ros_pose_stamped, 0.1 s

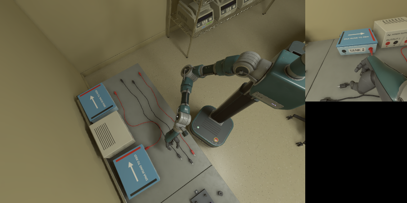R 549 -214 82, 33 57 -75, 77 -62 -14, 18, tips 14 24 124, 15 70 125, 7 43 74, -10 40 66, -22 39 59. Base. Camera 669 -237 1077, -27 -27 -92, -62 79 -5
pose: {position: {x: 0.5490, y: -0.2144, z: 0.0824}, orientation: {x: -0.855, y: -0.382, z: -0.285, w: 0.207}}
gripper: {position: 0.0177}
thumb: {thumb_x: 0.0145, thumb_y: 0.0238, thumb_z: 0.1241}
index: {index_x: 0.0151, index_y: 0.0698, index_z: 0.1252}
middle: {middle_x: 0.0066, middle_y: 0.0431, middle_z: 0.0739}
ring: {ring_x: -0.0097, ring_y: 0.0398, ring_z: 0.0659}
little: {little_x: -0.0215, little_y: 0.0395, little_z: 0.0592}
base: {forward: 0.0000, left: 0.0000, turn_left: 0.000}

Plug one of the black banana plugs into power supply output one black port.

pose: {position: {x: 0.5386, y: -0.1974, z: 0.0838}, orientation: {x: -0.821, y: -0.456, z: -0.275, w: 0.206}}
gripper: {position: 0.0180}
thumb: {thumb_x: 0.0146, thumb_y: 0.0238, thumb_z: 0.1242}
index: {index_x: 0.0150, index_y: 0.0699, index_z: 0.1252}
middle: {middle_x: 0.0065, middle_y: 0.0432, middle_z: 0.0742}
ring: {ring_x: -0.0097, ring_y: 0.0398, ring_z: 0.0661}
little: {little_x: -0.0211, little_y: 0.0397, little_z: 0.0584}
base: {forward: 0.0000, left: 0.0001, turn_left: 0.000}
